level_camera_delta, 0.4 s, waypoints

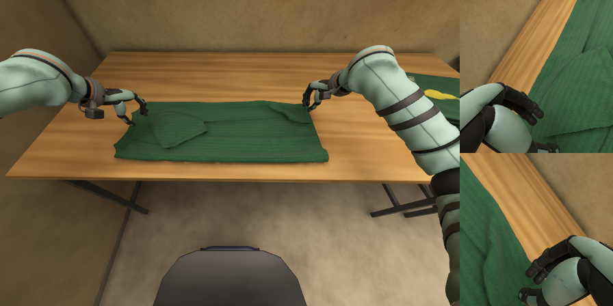R 269 361 416, 0 100 0, -20 0 98, 14, tips 13 26 104, 18 52 105, 3 54 105. L -278 335 336, 0 100 0, -43 0 -91, 35, tips 13 -15 104, 18 -63 105, 3 -63 105. Base. Head 0 42. Camera 427, 0 85 53, 100 0 0

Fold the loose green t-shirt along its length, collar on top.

R437504536500493500495t501505498i499496499m500498500 L500500500500500500501t500500500i500501500m500500500 B500500500 E500500
